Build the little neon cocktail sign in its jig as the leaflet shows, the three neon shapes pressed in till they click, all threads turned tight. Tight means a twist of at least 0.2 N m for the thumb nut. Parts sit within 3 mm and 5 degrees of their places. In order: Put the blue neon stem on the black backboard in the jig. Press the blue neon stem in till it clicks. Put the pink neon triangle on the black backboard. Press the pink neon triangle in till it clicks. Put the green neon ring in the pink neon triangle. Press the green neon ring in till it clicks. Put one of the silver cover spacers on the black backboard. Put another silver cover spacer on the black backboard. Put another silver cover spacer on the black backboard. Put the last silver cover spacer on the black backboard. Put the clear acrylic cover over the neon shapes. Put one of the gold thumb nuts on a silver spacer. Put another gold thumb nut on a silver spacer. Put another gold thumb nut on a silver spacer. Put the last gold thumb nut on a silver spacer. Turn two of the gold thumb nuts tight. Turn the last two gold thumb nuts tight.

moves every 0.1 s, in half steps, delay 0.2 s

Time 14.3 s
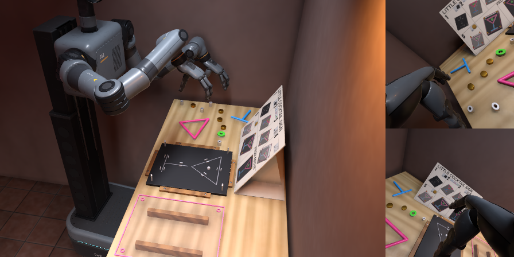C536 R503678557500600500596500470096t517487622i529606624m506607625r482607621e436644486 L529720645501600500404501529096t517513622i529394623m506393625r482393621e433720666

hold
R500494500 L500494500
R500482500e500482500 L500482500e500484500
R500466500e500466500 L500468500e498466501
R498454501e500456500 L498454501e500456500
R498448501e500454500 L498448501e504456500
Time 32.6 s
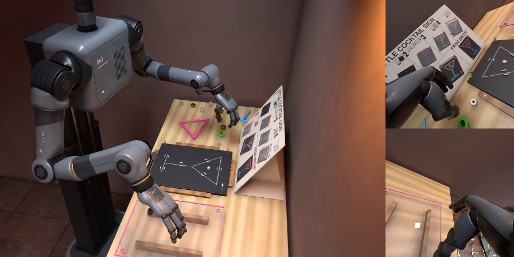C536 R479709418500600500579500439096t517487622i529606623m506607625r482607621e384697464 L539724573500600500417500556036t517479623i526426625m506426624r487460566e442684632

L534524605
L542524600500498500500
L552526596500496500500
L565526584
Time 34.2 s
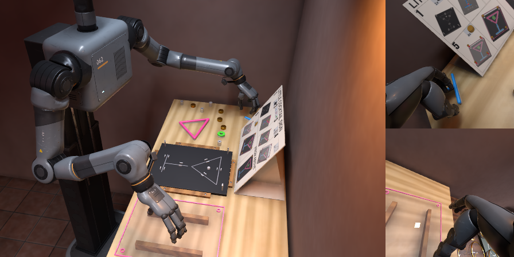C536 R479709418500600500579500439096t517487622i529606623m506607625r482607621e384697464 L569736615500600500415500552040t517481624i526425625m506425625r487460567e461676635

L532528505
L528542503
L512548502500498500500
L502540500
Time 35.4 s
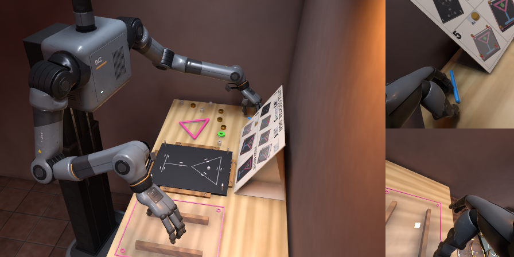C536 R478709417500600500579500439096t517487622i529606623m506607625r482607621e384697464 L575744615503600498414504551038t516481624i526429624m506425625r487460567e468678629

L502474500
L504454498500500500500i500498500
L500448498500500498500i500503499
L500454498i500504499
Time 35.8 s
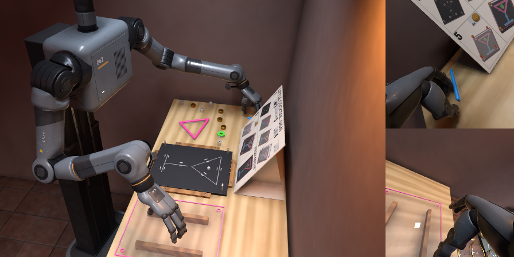C536 R479709418500600500579500439096t517487622i529606623m506607625r482607621e384697464 L574742615502600498414502551042t516481624i526421626m506425625r487460567e466677631

L502474498
hold
hold
hold
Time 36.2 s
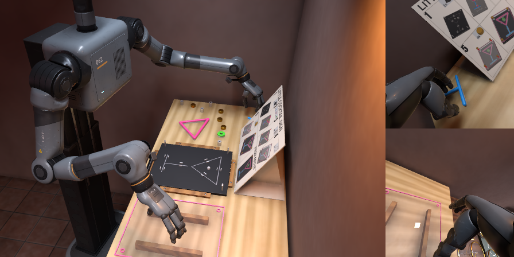C536 R478709418500600500579500439096t517487622i529606623m506607625r482607621e384697464 L574732615503600498414503551040t516481624i526424625m506425625r487460567e465676633

L498498500
hold
hold
hold
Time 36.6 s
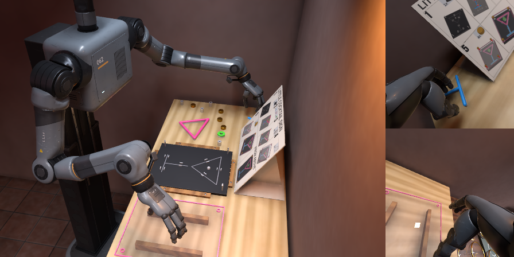C536 R479709418500600500579500439096t517487622i529606623m506607625r482607621e384697464 L575733615503600498414503551040t516481624i526425625m506425625r487460567e466675633

L500502502
hold
hold
hold
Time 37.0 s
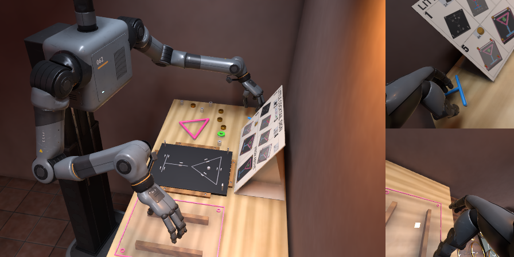C536 R479709418500600500579500439096t517487622i529606623m506607625r482607621e384697464 L575733615503600498414503551040t516481624i526425625m506425625r487460567e465675634

L496512502502500502500
L492522502502500506500
L494516502
hold
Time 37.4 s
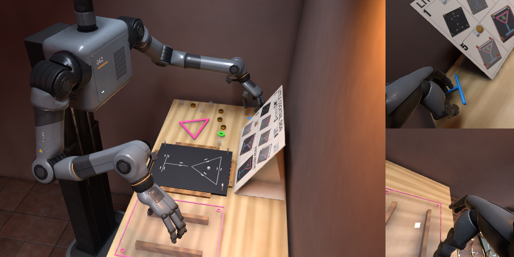C536 R479709418500600500579500439096t517487622i529606623m506607625r482607621e384697464 L574734616501600499414502551040t516481624i526425625m506425625r487460567e465676633

L500500500502500500500
hold
hold
hold
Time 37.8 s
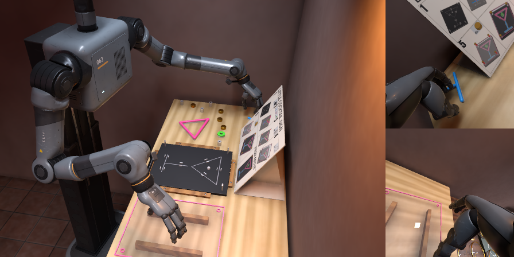C536 R479709418500600500579500439096t517487622i529606623m506607625r482607621e384697464 L574736616500600500414500551040t516481624i526425625m506425625r487460567e466676633

L522500495500508500500
L544500490500514500500
L555500486500516500500
L555500486500518500500
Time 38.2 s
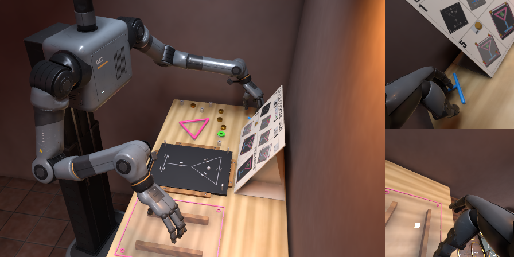C536 R478709418500600500579500439096t517487622i529606623m506607625r482607621e384697464 L577736615500600500416500554040t516481624i526425625m506425625r487460567e468675632

L550498488500516500500
L538498491500512500500
L520498493
L506498498
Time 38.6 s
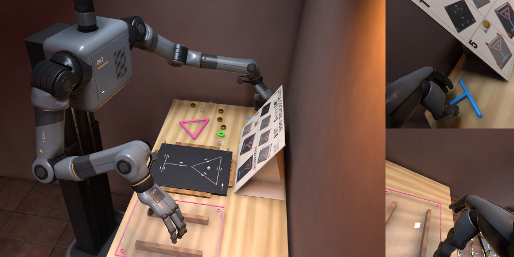C536 R479709418500600500579500439096t517487622i529606623m506607625r482607621e384697464 L588736612499600500423500564040t516481624i526425625m506425625r487460567e483671624

hold
hold
hold
L498522500
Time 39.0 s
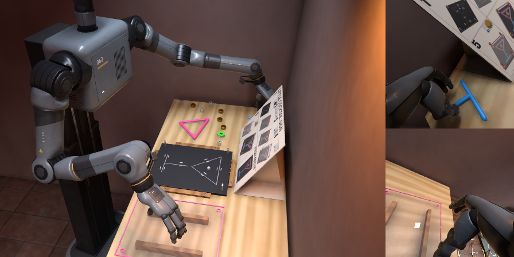C536 R479709418500600500579500439096t517487622i529606623m506607625r482607621e384697464 L589736612500600500424500565040t516481624i526425625m506425625r487460567e487669621

L496542500
L496546500
L498540500
L498532500
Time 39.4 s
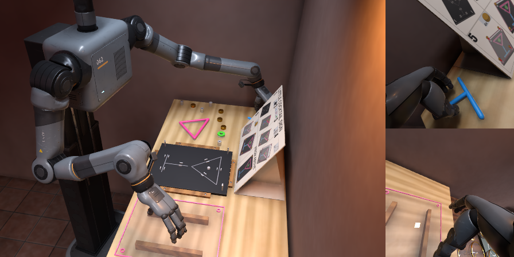C536 R479709418500600500579500439096t517487622i529606623m506607625r482607621e384697464 L589741612500600500424500565040t516481624i526425625m506425625r487460567e487670619

L500522500
L500512500
hold
hold
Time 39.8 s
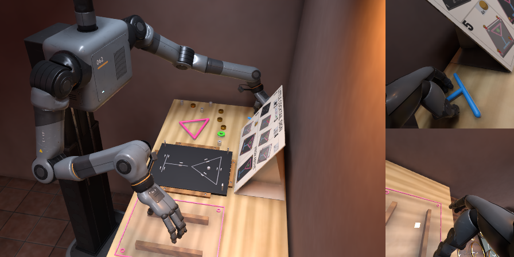C536 R478709418500600500579500439096t517487622i529606623m506607625r482607621e384697464 L589747612500600500424500565040t516482624i526425625m506425625r487460567e490670615

hold
L498504500t501500499
L500500500
L500498500t500495500i499505500m500505500
Lt500496500
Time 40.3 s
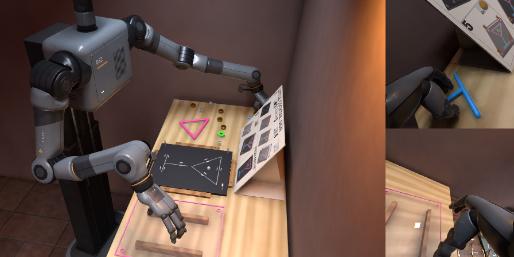C536 R478709418500600500579500439096t517487622i529606623m506607625r482607621e384697464 L589747612500600500424500565040t516482624i526425625m506425625r487460567e490670615

Lt500496500i499506500m500505500
Lt500496500i499506500m500505500
Li499506500m500505500
Lt500497500i499506500m500505500
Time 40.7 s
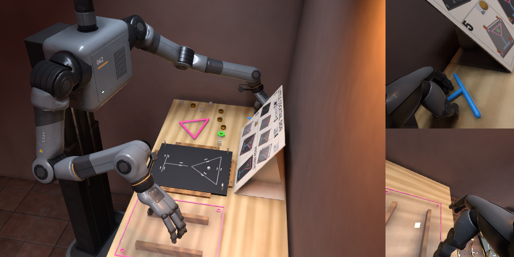C536 R479709418500600500579500439096t517487622i529606623m506607625r482607621e384697464 L589747612500600500424500565031t517478623i526430625m506430625r487460567e490670615

Lt500496500i499506500m500505500
Lt500496500i499506500m500505500
Lt500496500i499507500m500505500
Lt500496500i499507500m500505500
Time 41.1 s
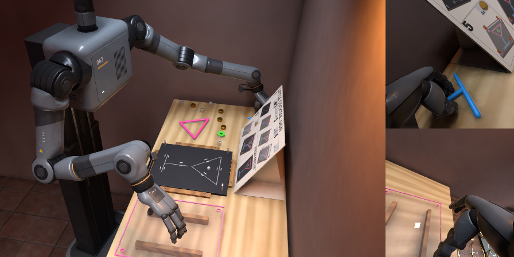C536 R479709418500600500579500439096t517487622i529606623m506607625r482607621e384697464 L589747612500600500424500565021t517474623i525437625m506436625r487460567e490670615

Lt500496500i499507499m500505500
Lt500495500i500504499m500505500
Lt500501500i500502499m500505500
Lm500506500
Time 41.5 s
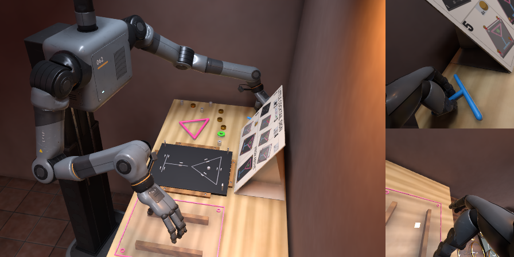C536 R479709418500600500579500439096t517487622i529606623m506607625r482607621e384697464 L589747612500600500424500565011t517470624i524444626m506442625r487460567e490670615

Lt501488497i499507498m500504498r500500499
Lt502477493i499511496m500506495r500500497
Lt503469489i499514495m500509494
Lt503472489i499514494m500510494r500500497
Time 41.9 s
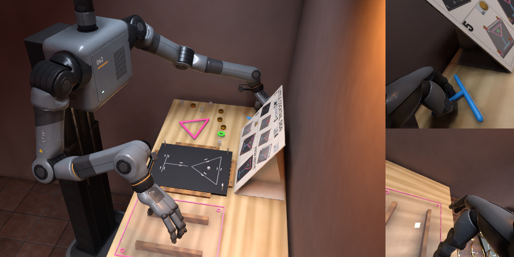C536 R479709418500600500579500439096t517487622i529606623m506607625r482607621e384697464 L589746612500600500424500565009t517471624i524446625m506446625r487460567e490670615

L500484500i499515494m500512494r500500497
L500456500r500500497
L498434502i499516493r500500497
L498424502
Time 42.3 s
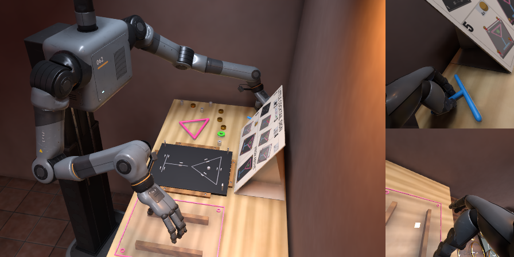C536 R479709418500600500579500439096t517487622i529606623m506607625r482607621e384697464 L589745612500600500424500565006t516468623i524446625m506445624r487460563e489670616

L488426502t504474490r500500497
L470432505
L442452512
L415474517498502500500r500499499
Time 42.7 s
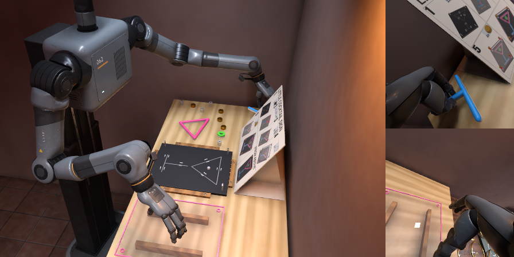C536 R479709418500600500579500439096t517487622i529606623m506607625r482607621e384697464 L588730612500600500424500565006t516468623i524446625m506445625r487460560e484670625

L395492522
L389498522
L389502520500504502500r500499499
L389504516
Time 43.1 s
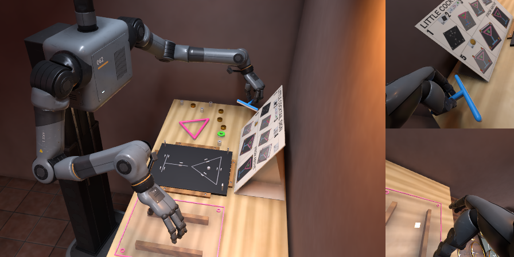C536 R479709418500600500579500439096t517487622i529606623m506607625r482607621e384697464 L571723615501600500424500565006t516468623i524446625m506445625r487459558e466671637

L390502504498506502500
L391502486498512500500
L400502462498518500500
L416502437498522502500
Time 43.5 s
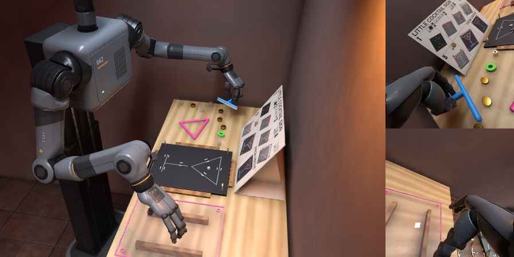C536 R479709418500600500579500439096t517487622i529606623m506607625r482607621e384697464 L548723618500600500426500568006t516468623i524446625m506445625r487458557e443670645

L429502419500526502500
L438502406500530502500
L442502404498530502500
L444500404498530502500
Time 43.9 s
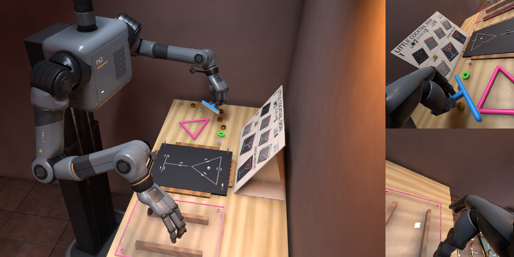C536 R479709418500600500579500439096t517487622i529606623m506607625r482607621e384697464 L527724604501600501440500580006t516468623i524446625m506445625r487458557e429669647

L444500404498530500500
L444500404498530500500
L444500404500530500500
L444500402500530500500
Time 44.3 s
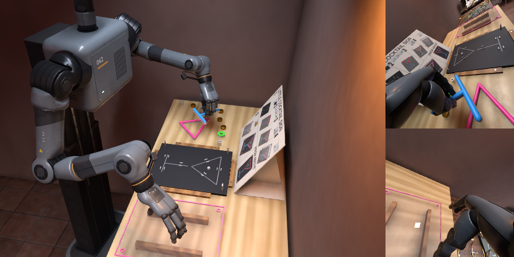C536 R479709418500600500579500439096t517487622i529606623m506607625r482607621e384697464 L516724585500600500457500590006t516468623i524446625m506445625r487458557e428669647

L444500404500528500500e523520485
L444500404498528500500e527526481
L444498404498530500500e535528477
L444498404498530502500
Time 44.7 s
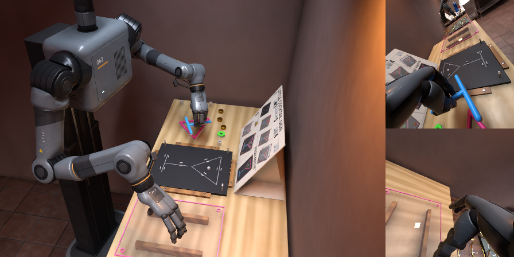C536 R479709418500600500579500439096t517487622i529606623m506607625r482607621e384697464 L504724565500600501478499597006t516468623i524446625m506445625r487458557e433672645

L444498404498530502500t505474490r500499499
L444500404500530500500
L446504410500526500500
L453508420498522500500e530538451
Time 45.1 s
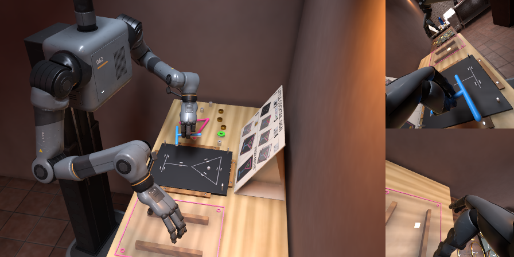C536 R479709418500600500579500439096t517487622i529606623m506607625r482607621e384697464 L492724544500600500500500600006t516468623i524446625m506445625r487458557e442678639

L464520441498518500500e518530459
L479532465498512500500e507518474
L491542484
L498546496
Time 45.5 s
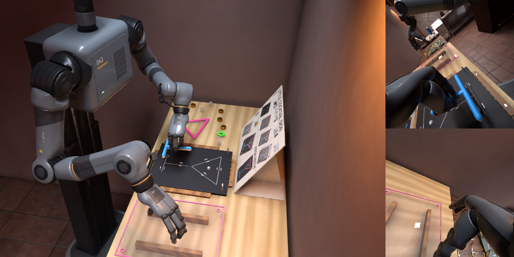C536 R479710418500600500579500439096t517487622i529606623m506607625r482607621e384697464 L482727527500600500517500599006t517468624i524446625m506445624r486457556e449686629

L498536500
L500516500500500500500
hold
hold
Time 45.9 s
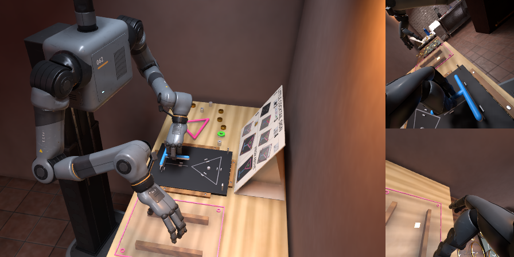C536 R479709418500600500579500439096t517487622i529606623m506607625r482607621e384697464 L481735525500600500519500598006t517468624i524446625m506445624r486457556e448687627

L500500502
hold
hold
hold
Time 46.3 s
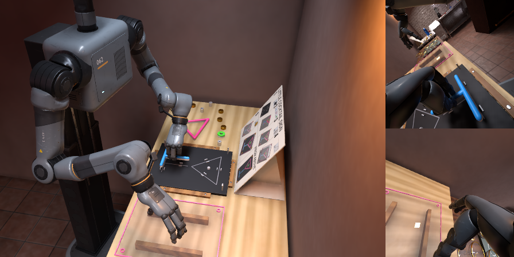C536 R479709418500600500579500439096t517487622i529606623m506607625r482607621e384697464 L481736525500600500519500598006t517468624i524446625m506445624r486457556e448687627

hold
hold
L500498498
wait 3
L500510498
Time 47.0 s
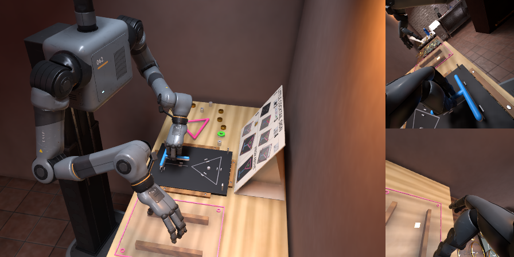C536 R479709418500600500579500439096t517487622i529606623m506607625r482607621e384697464 L481736525500600500519500598006t517468624i524446625m506445624r486457556e448687627

L498522498
L498528498
L500526500
L500522500
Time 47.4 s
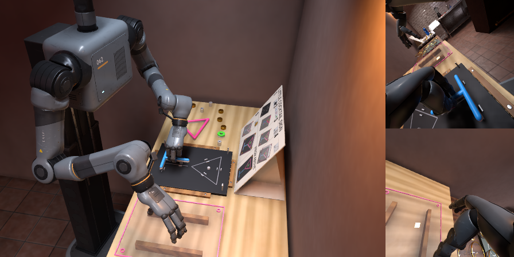C536 R479709418500600500579500439096t517487622i529606623m506607625r482607621e384697464 L481740525500600500519500598006t517468624i524446625m506445624r486457556e448688626

L500516500
L500510500
hold
hold
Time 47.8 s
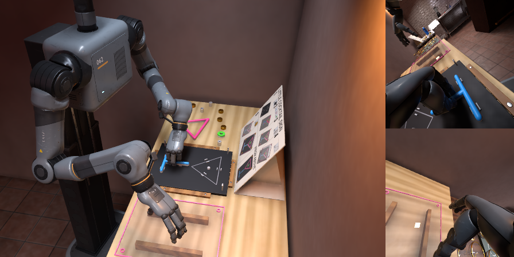C536 R479709418500600500579500439096t517487622i529606623m506607625r482607621e384697464 L481743525500600500519500598006t517468624i524446625m506445624r486457556e448688626

hold
Lt502486496i499509497m500506497
Lt499500500i500500501m500501500
Lt500501500i500499500m500499500
Lt500501500i500498500m500498500
Lt500501499i500498499m500497499
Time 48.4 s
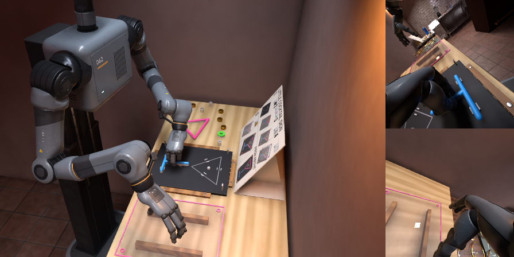C536 R479709418500600500579500439096t517487622i529606623m506607625r482607621e384697464 L481743525500600500519500598008t517469624i524445626m506445625r486457556e447688626

Lt500501499i501494500m500497500
L500500500t500505499i501485498m500491500r500501504
Li502483497r500503506
Lt500502500i501489498r500503507
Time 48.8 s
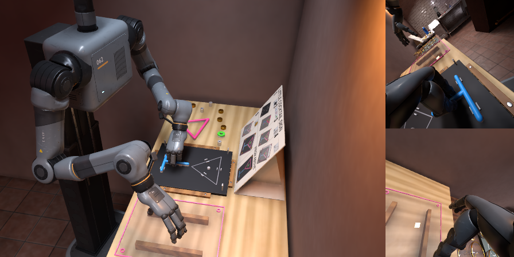C536 R479709418500600500579500439096t517487622i529606623m506607625r482607621e384697464 L481743525500600500519500598012t517472624i524446626m506442624r486457556e447688626

Lt500498500i500498499r500501506
L500500502t500496501i500503501r500500505
L500498506
L500488508t500498500
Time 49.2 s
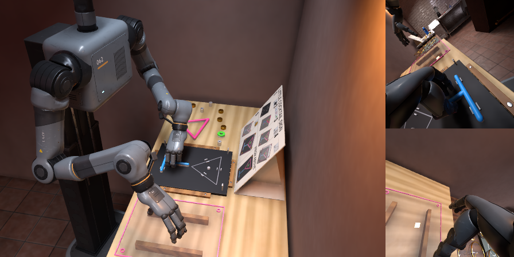C536 R479709418500600500579500439096t517487622i529606623m506607625r482607621e384697464 L481743525500600500519500598026t517475623i526431624m506435624r487460563e447688626

L500474504
L500474502
L500486500
hold
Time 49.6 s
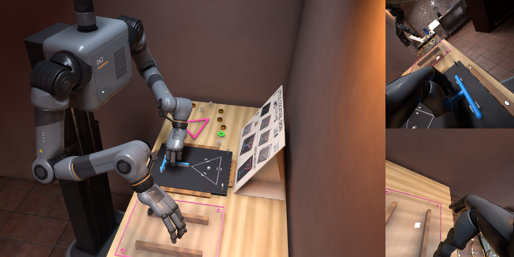C536 R479709418500600500579500439096t517487622i529606623m506607625r482607621e384697464 L481741526500600500519500598021t517472624i525434625m506435624r487460566e448687627

hold
L500500500t500496500i499506500m500505500
hold
Lt500496500i499506500
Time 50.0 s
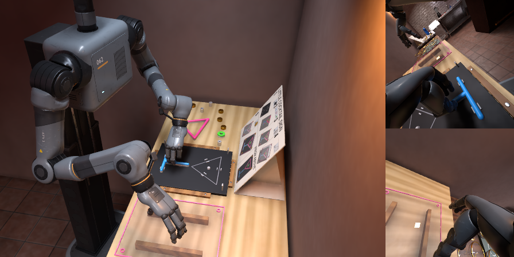C536 R479709418500600500579500439096t517487622i529606623m506607625r482607621e384697464 L481739526500600500519500598021t517472623i525434625m506435624r487460566e448687627

Lt500496500i499506499m500505500
Lt500496500i499506499m500505500
Lt500496500i499506500m500505500
Lt500496500m500505500
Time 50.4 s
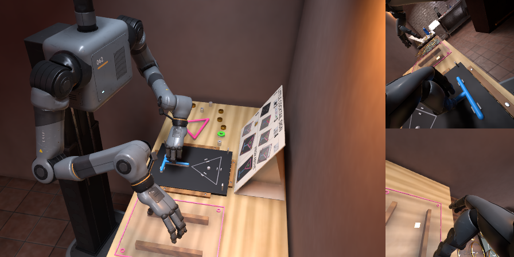C536 R479709418500600500579500439096t517487622i529606623m506607625r482607621e384697464 L481739526500600500519500598009t517467623i524443625m506441625r487460566e448687627

Lt500496500i500504500m500505500
Lt500496500
Lt500496500
L500504500t500498500
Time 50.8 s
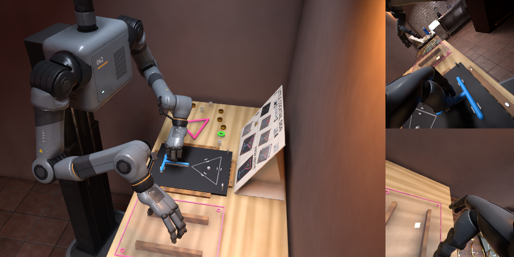C536 R479709418500600500579500439096t517487622i529606623m506607625r482607621e384697464 L481739526500600500519500598000t517462623i524448625m506447625r487460566e448687627

L500512500t501491497i500505498m500505498r500500499
L500516500t503478491i499512495m500511495r500500497
L500516500t503474488i499514494m500512493
L500516500t502483493i499510496m500506496r500500497
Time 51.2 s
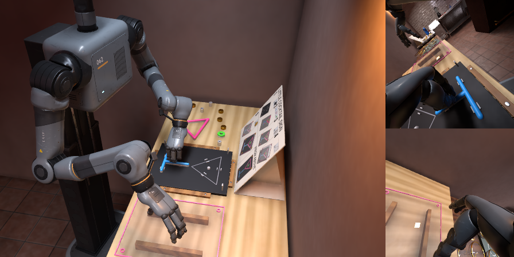C536 R479709418500600500579500439096t517487622i529606623m506607625r482607621e384697464 L481741526500600500519500598000t517459623i524449625m506451624r487460565e448687627

L500520502t502489495i499508497m500503498r500500497
L500522502t501494498i500506498m500501500
L500522502t501497499i500505499m500500501r500499498e490506494
Lr500499500e490506496
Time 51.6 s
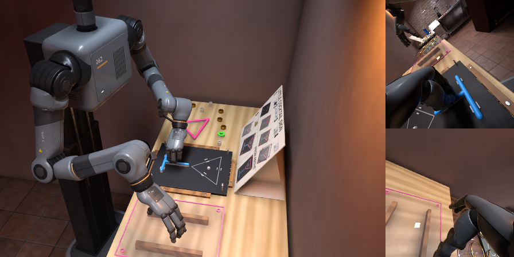C536 R478709418500600500579500439096t517487622i529606623m506607625r482607621e384697464 L481742525501600499519500598000t517458622i524449625m506453622r487460561e448687627

Lr500500501
Lr500500502
L500522504
L500526504
L500528504r500500501
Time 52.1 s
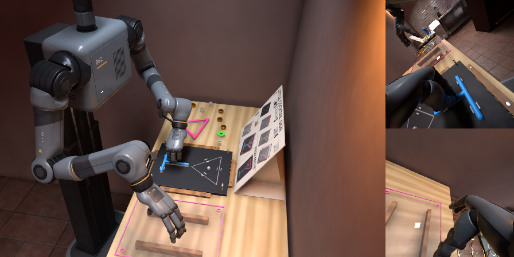C536 R478709418500600500579500439096t517487622i529606623m506607625r482607621e384697464 L481742525501600499519500598000t517459623i524449625m506453622r487459562e447688626

hold
hold
L502494504
L502460506
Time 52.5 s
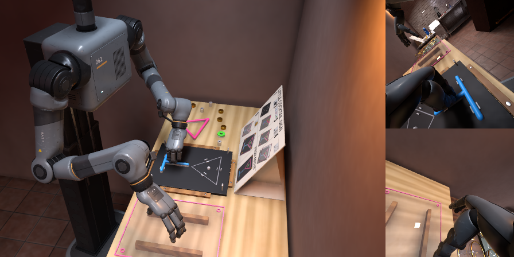C536 R478709418500600500579500439096t517487622i529606623m506607625r482607621e384697464 L481742525501600499519500598000t517459623i524449625m506453622r487459563e447688626

L509430520500508502500t501499500i500499500m500495501r500500501
L512424544500518500500t500508500i501489501m500487501r500500502
L519452565498530500500t500514500i502483501m500485501r500501503e530454547
L525486579498536502500m500485500e526450547
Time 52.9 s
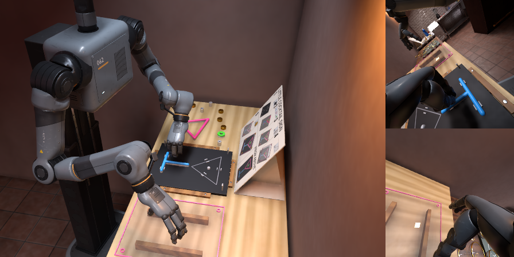C536 R479709418500600500579500439096t517487622i529606623m506607625r482607621e384697464 L482730530500600500525500597000t517462623i524448625m506447624r487459564e451684631

L527506587500538502500i501489499m500491500e522448543
L529510587502538502500i500496499e519450537
L527510585500540500500e519456529
L527510585500540500500e519460523
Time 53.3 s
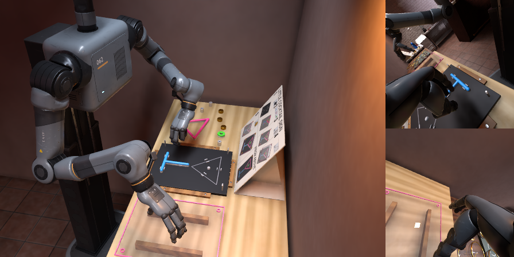C536 R479709418500600500579500439096t517487622i529606623m506607625r482607621e384697464 L487729545500600500547500588024t517474623i525433625m506433624r487460566e454675639

L527510585500540502500e519464519
L529510585500538502500e519468515
L529510583502538500500e516472511
L527510579502538500500
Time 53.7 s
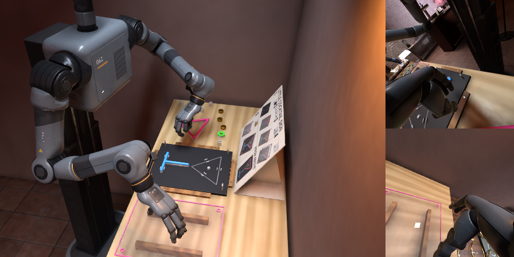C536 R479709418500600500579500439096t517487622i529606623m506607625r482607621e384697464 L493731563500600499571501571025t517474623i525432625m506432624r487460566e458666644

L523508567500532500500
L518506551500524500500
L509504530502514500500
hold
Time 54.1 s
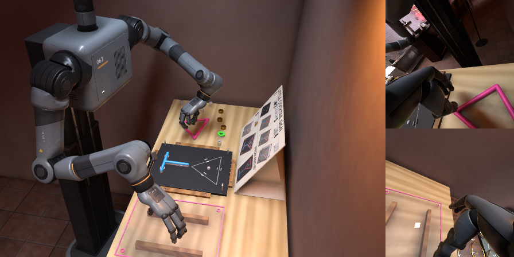C536 R479709418500600500579500439096t517487622i529606623m506607625r482607621e384696464 L498733579500600499586501551026t517474623i525432625m506432624r487460566e461661647

hold
hold
L502526504500502500500
L504552508
